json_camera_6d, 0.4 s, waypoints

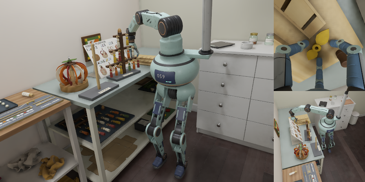R -39 -324 1984, 7 92 39, -96 -5 28, 59, tips 0 -37 147, 32 19 147, -33 19 147. Base. Camera 1283, -7 -91 -40
{"arm": {"position": [-0.039, -0.324, 1.984], "rotation": [-0.278, 0.398, -0.874, -0.958, -0.048, 0.283], "gripper": 0.059, "thumb": [0.000, -0.037, 0.147], "index": [0.032, 0.019, 0.147], "middle": [-0.033, 0.019, 0.147]}, "base": [0.000, 0.000, 0.000]}

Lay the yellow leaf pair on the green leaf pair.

{"arm": {"position": [-0.039, -0.319, 1.987], "rotation": [-0.278, 0.399, -0.874, -0.958, -0.050, 0.283], "gripper": 0.056, "thumb": [0.000, -0.034, 0.147], "index": [0.030, 0.017, 0.147], "middle": [-0.030, 0.017, 0.147]}, "base": [0.000, 0.000, 0.000]}
